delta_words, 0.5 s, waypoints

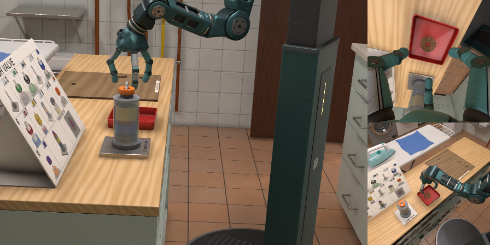R -136 481 1786, 0 100 -1, 96 0 -28, 88, tips 0 -52 152, 45 26 152, -45 26 152. Base. Camera 618, 1 32 95, 100 -4 0

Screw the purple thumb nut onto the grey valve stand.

R left 49 down 89 away 175 cw 26 open 1t500500500i500500500m500500500 B500500500
